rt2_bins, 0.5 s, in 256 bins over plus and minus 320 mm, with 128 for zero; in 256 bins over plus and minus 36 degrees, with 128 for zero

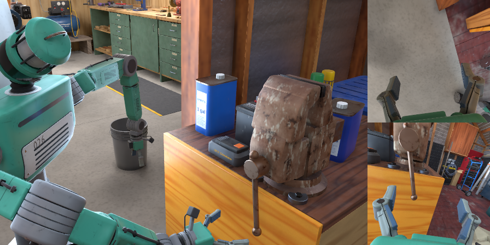R 686 -124 711, 81 58 0, 58 -81 0, 116. L 156 702 411, 0 0 -100, 57 -82 0, 116. Base. Camera 675 -888 1339, -15 91 -39, 99 16 0

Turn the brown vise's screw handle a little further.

0 128 128 128 128 128 128 0 128 128 128 128 128 128 0 128 128 128
